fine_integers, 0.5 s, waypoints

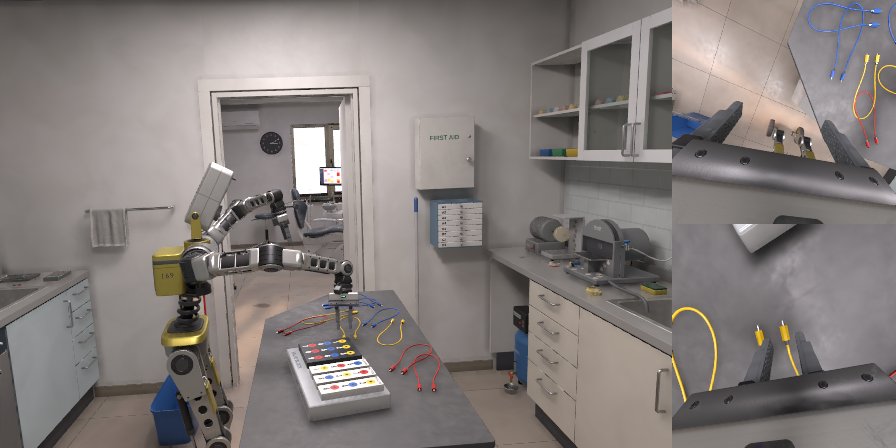R 570 -306 47, -6 -25 -97, -98 19 1, 32. L 418 240 287, 24 0 -97, 8 -100 2, 110. Base. Camera 270 -1954 679, 17 97 -15, 98 -17 -4
56978,-30579,4735,18692,-22515,2317,3200,41835,24023,28690,31050,1322,3789,11000,0,0,0

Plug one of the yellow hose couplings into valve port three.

56666,-30831,1168,18567,-22626,2472,3200,41824,24023,28704,31049,1320,3789,11000,-26,2,-1
